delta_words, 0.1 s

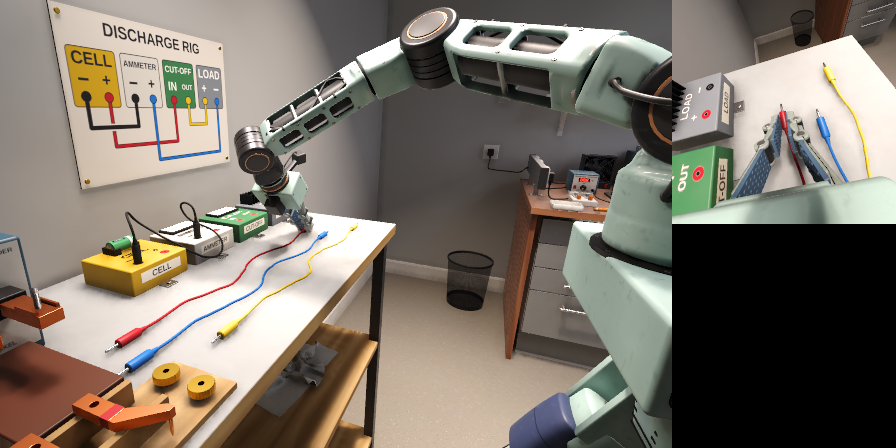R -74 274 880, 27 71 65, 92 0 -38, 11. Base. Camera 298, 1 30 96, 100 -2 0

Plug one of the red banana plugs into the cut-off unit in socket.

R up 8 near 1 close 11 B500500500
